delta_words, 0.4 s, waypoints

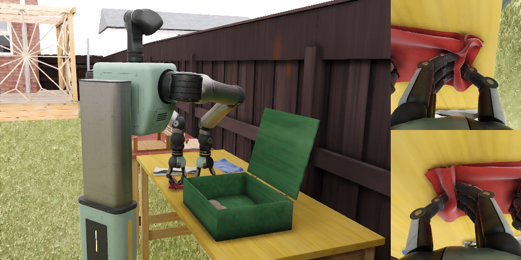R 54 614 1837, -1 100 0, -100 -1 -5, 15, tips 0 -24 145, 23 8 147, 0 9 148, -23 7 147. L -88 614 1835, 0 100 0, -100 0 -6, 11, tips 0 18 145, 23 -8 147, 0 -11 148, -23 -9 147. Base. Camera 634, 0 18 98, 100 -1 0

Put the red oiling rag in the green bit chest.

R left 1 down 3 near 1 tipaway 0 close 15t500505499i500494499m500494499r500496499 L right 1 down 3 tipright 1 close 11t500500499i500506500m500505499r500507499 B500500500
